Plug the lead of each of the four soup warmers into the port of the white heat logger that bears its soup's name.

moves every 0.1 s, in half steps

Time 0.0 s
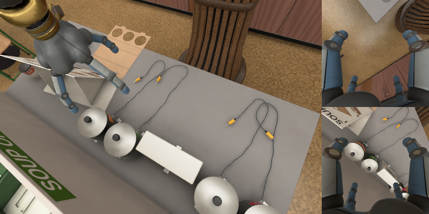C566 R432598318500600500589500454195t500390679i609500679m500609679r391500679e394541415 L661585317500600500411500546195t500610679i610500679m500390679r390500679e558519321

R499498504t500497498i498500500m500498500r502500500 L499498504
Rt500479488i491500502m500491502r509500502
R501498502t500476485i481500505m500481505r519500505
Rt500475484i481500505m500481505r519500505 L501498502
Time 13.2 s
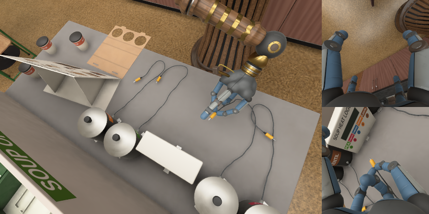C566 R524666311447569450551572547095t500359658i510500676m500474613r491500676e485580401 L714584363500600500406500534195t500610679i610500679m500390679r390500679e612519354

R397484512502478500500
R396490510502478500500
R394494509502480498500
R396498506502480498500
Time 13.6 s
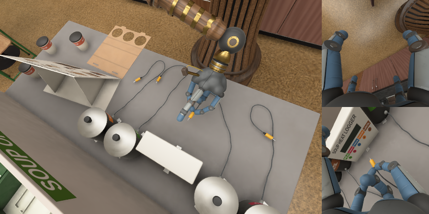C566 R502665312457570443543571555095t500359658i510500676m500474613r491500676e461574411 L715585363500600500406500534195t500610679i610500679m500390679r390500679e612519354

R397500500502480498500e420474550
R398504490500482498500e435474543
R402508479500486498500e453486537
R421514473
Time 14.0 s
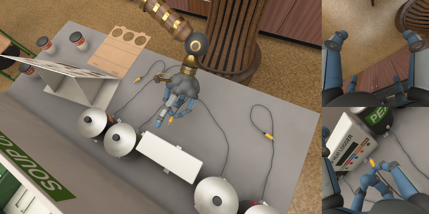C566 R481667309464571439536571561095t500359658i510500676m500474613r491500676e446569421 L715584363500600500406500534195t500610679i610500679m500390679r390500679e612519354

R443518468500498500500
R466520470
R481518476
R490512485
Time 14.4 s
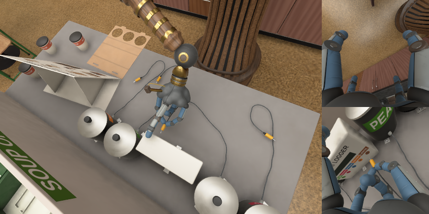C566 R474671302464571439536570561095t500359658i510500676m500474613r491500676e447571421 L715585363500600500406500534195t500610679i610500679m500390679r390500679e612519354

R493508493
R495504497
R498502500
hold
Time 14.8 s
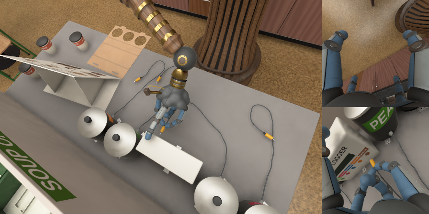C566 R473672301464571439536571561095t500359658i510500676m500474613r491500676e448572421 L715585363500600500406500534195t500610679i610500679m500390679r390500679e612519354

hold
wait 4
R493498495496500501500
R488500490494500503500
R490500489
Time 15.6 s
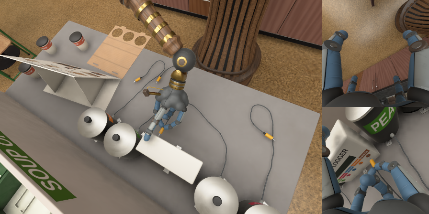C566 R472672299463569437535572559095t500359658i510500676m500474613r491500676e448573421 L715585363500600500406500534195t500610679i610500679m500390679r390500679e612519354

R493498493
R493496495
R493496495
R495498493
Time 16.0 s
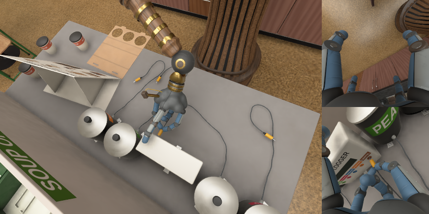C566 R471672297463569437535572559095t500359658i510500676m500474613r491500676e449573420 L715585363500600500406500534195t500610679i610500679m500390679r390500679e612519354

R495498493
R493498493
R491498491
R491496491
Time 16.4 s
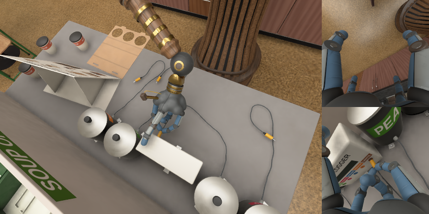C566 R470672295464569438535572559095t500359658i510502676m500474613r491502676e450573419 L715585363500600500406500534195t500610679i610500679m500390679r390500679e612519354

R491496491
R490496489
R490496487
R488496490
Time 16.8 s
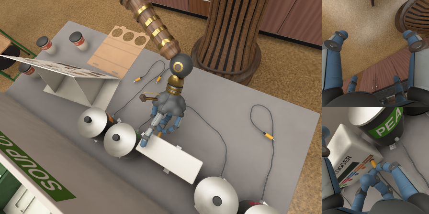C566 R469672294464569438535572560095t500359658i510505675m500474613r491505675e450573419 L715585363500600500406500534195t500610679i610500679m500390679r390500679e612519354

Ri484495490r515495490 L498498502
hold
hold
R491496493
R488496490
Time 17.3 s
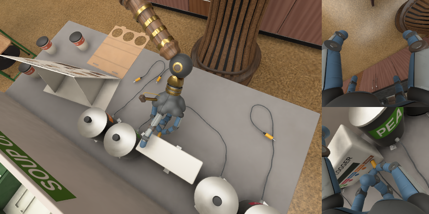C566 R469672294464569438535572560095t500359658i510505675m500474613r491505675e451573419 L715585363500600500406500534195t500610679i610500679m500390679r390500679e612519354

hold
R489496491
hold
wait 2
R494500501
